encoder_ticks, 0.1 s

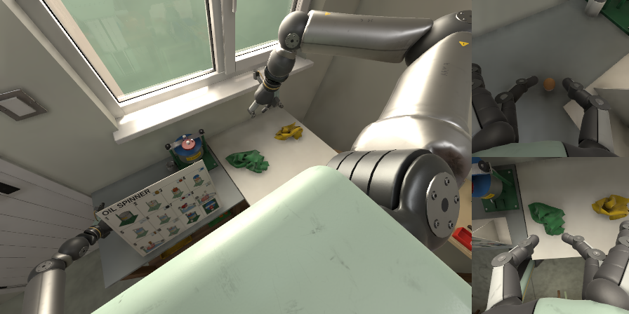R joints 128 73 -126 116 -75 0 -138, 499 -404 392, 25 0 -97, -1 -100 0, 37, tips 0 -28 145, 23 102 129, 0 26 146, -23 102 129. L joints 7 28 -1 65 -50 -8 98, 586 308 52, 59 -49 -64, -63 -78 1, 40, tips 0 29 145, 23 -102 129, 0 -28 147, -23 -103 129. Torso joints 850. Base. Camera 113 -39 843, 46 -30 -84, -54 -84 0
3500,2873,618,3372,1197,2044,482,37,0,-28,145,23,102,129,0,26,146,-23,102,129,2132,2367,2038,2784,1481,1955,3166,40,0,29,145,23,-102,129,0,-28,147,-23,-103,129,850,0,0,2048

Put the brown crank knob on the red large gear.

3500,2873,618,3372,1197,2044,482,37,0,-28,145,23,102,129,0,27,146,-23,102,130,2142,2362,2030,2755,1489,1966,3149,39,0,29,145,23,-102,129,0,-28,147,-23,-103,129,850,0,0,2048
